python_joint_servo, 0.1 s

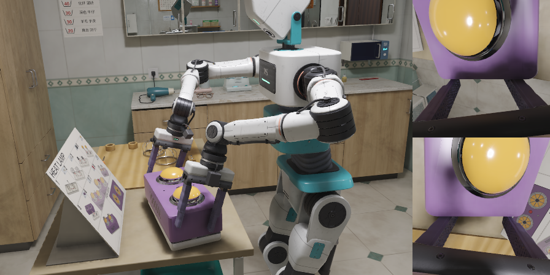R joints 90 5 -105 82 -109 72 -21, 532 32 85, 34 0 -94, 91 25 33, 86. L joints 81 75 -97 119 -121 72 -26, 450 379 82, 32 15 -94, -92 -19 -34, 85. Torso joints 387. Base. Camera 519 1317 625, -11 -95 -30, -99 13 -4
right.servo_j([1.563, 0.080, -1.828, 1.431, -1.901, 1.255, -0.374])
right.gripper.move(0.086)
left.servo_j([1.416, 1.305, -1.699, 2.079, -2.105, 1.248, -0.458])
left.gripper.move(0.085)
torso.move(0.387)
base.move(0.000, 0.000, 0.000)

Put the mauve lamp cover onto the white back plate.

right.servo_j([1.560, 0.053, -1.823, 1.416, -1.905, 1.241, -0.372])
right.gripper.move(0.085)
left.servo_j([1.415, 1.280, -1.695, 2.094, -2.109, 1.264, -0.404])
